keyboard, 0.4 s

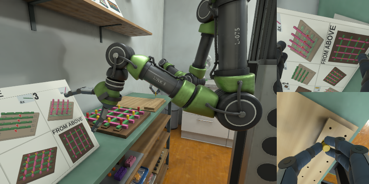R 141 251 1179, 1 100 1, 99 -1 15, 2, tips 0 -9 145, 12 11 146, -12 11 146. L -193 169 478, -81 56 17, 55 83 -12, 126, tips 0 75 145, 12 -74 147, -12 -74 147. Base. Camera 336, 0 21 98, 100 0 0

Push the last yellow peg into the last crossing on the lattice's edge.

R> a54 s78 l1 x2
